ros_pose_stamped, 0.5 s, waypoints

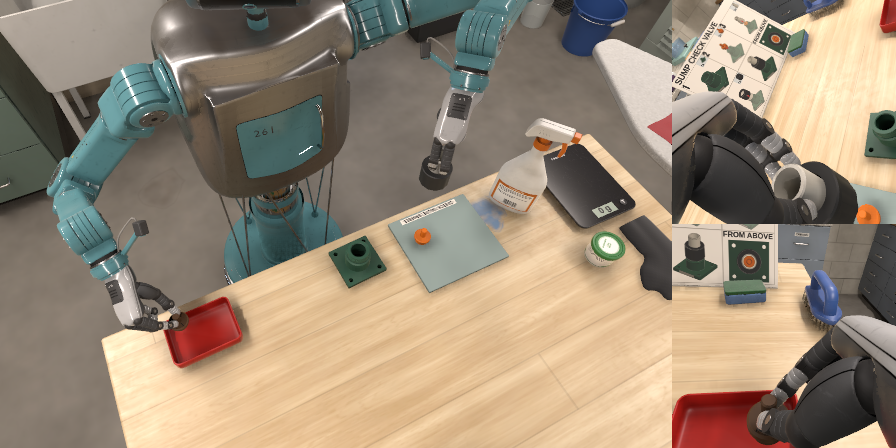R 411 -359 95, 27 52 -81, 89 -46 0, 1, tips 15 34 124, 16 56 126, 6 45 63. L 423 200 271, 0 1 -100, -73 69 0, 26, tips 15 -23 124, 22 -65 125, 4 -65 126. Base. Camera 834 -241 963, -46 25 -85, 47 88 1
right_pose: {position: {x: 0.4106, y: -0.3585, z: 0.0950}, orientation: {x: -0.813, y: -0.494, z: -0.263, w: 0.158}}
right_gripper: {position: 0.0013}
right_thumb: {thumb_x: 0.0155, thumb_y: 0.0342, thumb_z: 0.1245}
right_index: {index_x: 0.0160, index_y: 0.0561, index_z: 0.1256}
right_middle: {middle_x: 0.0062, middle_y: 0.0449, middle_z: 0.0627}
left_pose: {position: {x: 0.4226, y: 0.2001, z: 0.2707}, orientation: {x: -0.395, y: 0.919, z: 0.003, w: 0.001}}
left_gripper: {position: 0.0265}
left_thumb: {thumb_x: 0.0150, thumb_y: -0.0233, thumb_z: 0.1242}
left_index: {index_x: 0.0215, index_y: -0.0648, index_z: 0.1255}
left_middle: {middle_x: 0.0035, middle_y: -0.0648, middle_z: 0.1255}
base: {forward: 0.0000, left: 0.0000, turn_left: 0.000}

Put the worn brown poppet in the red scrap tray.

right_pose: {position: {x: 0.4271, y: -0.3276, z: 0.0502}, orientation: {x: -0.814, y: -0.494, z: -0.263, w: 0.158}}
right_gripper: {position: 0.0002}
right_thumb: {thumb_x: 0.0163, thumb_y: 0.0477, thumb_z: 0.1204}
right_index: {index_x: 0.0184, index_y: 0.0432, index_z: 0.1212}
right_middle: {middle_x: 0.0062, middle_y: 0.0443, middle_z: 0.0632}
left_pose: {position: {x: 0.4227, y: 0.2000, z: 0.2707}, orientation: {x: -0.395, y: 0.919, z: 0.003, w: 0.001}}
left_gripper: {position: 0.0118}
left_thumb: {thumb_x: 0.0180, thumb_y: -0.0492, thumb_z: 0.1167}
left_index: {index_x: 0.0203, index_y: -0.0469, index_z: 0.1194}
left_middle: {middle_x: 0.0041, middle_y: -0.0558, middle_z: 0.1223}
base: {forward: 0.0000, left: 0.0001, turn_left: 0.000}
